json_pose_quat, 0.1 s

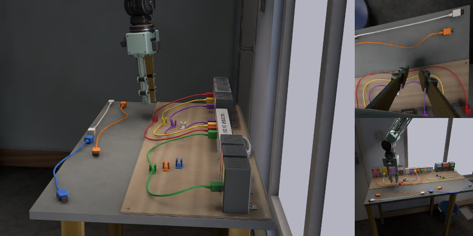R 628 717 885, 11 -4 -99, 31 95 -1, 37. Base. Camera 820 -1160 1330, -4 96 -27, 100 5 3
{"arm": {"position": [0.628, 0.717, 0.885], "rotation": [0.057, 0.156, 0.986, -0.012], "gripper": 0.037}, "base": [0.000, 0.000, 0.000]}

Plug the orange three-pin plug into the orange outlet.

{"arm": {"position": [0.617, 0.729, 0.885], "rotation": [0.054, 0.074, 0.996, -0.004], "gripper": 0.036}}
